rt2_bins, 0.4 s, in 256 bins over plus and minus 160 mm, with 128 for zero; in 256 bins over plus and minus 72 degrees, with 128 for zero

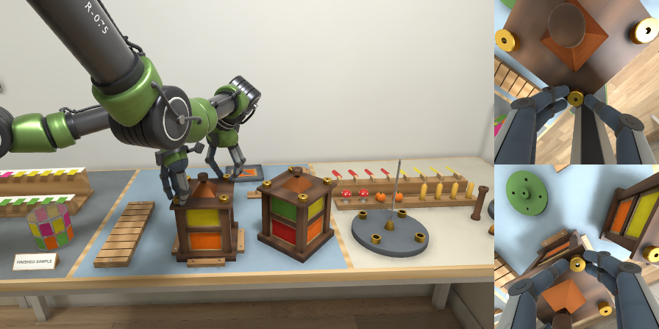R 588 -16 193, 2 -6 -100, 28 -96 6, 22, tips 0 -21 145, 12 19 146, -12 19 147. L 423 -2 193, 1 6 -100, -25 -97 -6, 22, tips 0 20 145, 12 -19 146, -12 -21 146. Base. Camera -34 -633 624, 69 60 -42, 64 -77 -4

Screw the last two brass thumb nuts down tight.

0 127 125 127 127 128 202 201 128 126 128 128 130 128 128 130 128 130 129 127 129 128 202 203 128 130 128 128 127 128 128 128 128 128 128 128
